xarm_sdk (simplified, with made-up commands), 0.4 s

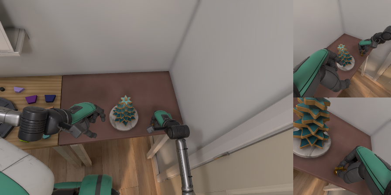R 420 -417 852, -2 17 -98, 100 7 -1, 0, tips 14 36 124, 19 51 126, 6 44 66, -10 40 59, -21 40 53. L 325 -187 1070, -16 -38 -91, -92 38 0, 28, tips 15 -17 124, 15 -77 125, 6 -43 74, -10 -40 66, -21 -39 59. Base. Camera 103 -249 1667, 49 -15 -86, -3 -99 15
right.set_servo_cartesian([420.1, -417.0, 852.3, -179.7, -10.0, 94.2])
right.set_gripper_position(0)
right.move_thumb(14.3, 36.2, 123.8)
right.move_index(18.6, 51.0, 125.6)
right.move_middle(6.4, 43.5, 66.3)
right.move_ring(-9.5, 39.9, 58.8)
right.move_little(-21.2, 39.5, 53.4)
left.set_servo_cartesian([324.6, -187.0, 1069.7, 179.7, -24.5, -112.3])
left.set_gripper_position(252)
left.move_thumb(14.9, -16.6, 124.1)
left.move_index(15.0, -76.7, 125.2)
left.move_middle(6.3, -43.5, 74.0)
left.move_ring(-9.6, -39.9, 65.8)
left.move_little(-21.5, -39.1, 59.1)
base.move(0.0, 0.0, 0.0)

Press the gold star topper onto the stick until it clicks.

right.set_servo_cartesian([423.1, -412.3, 888.6, -179.7, -10.0, 94.2])
right.set_gripper_position(4)
right.move_thumb(18.3, 52.2, 117.8)
right.move_index(19.6, 34.4, 118.5)
right.move_middle(6.4, 44.6, 62.5)
right.move_ring(-10.5, 41.6, 56.8)
right.move_little(-21.2, 40.5, 51.9)
left.set_servo_cartesian([324.5, -187.1, 1069.5, 179.7, -24.5, -112.3])
left.set_gripper_position(255)
left.move_thumb(15.1, -16.7, 124.2)
left.move_middle(6.3, -44.3, 73.3)
left.move_little(-21.6, -39.2, 58.5)
base.move(0.1, 0.0, 0.0)
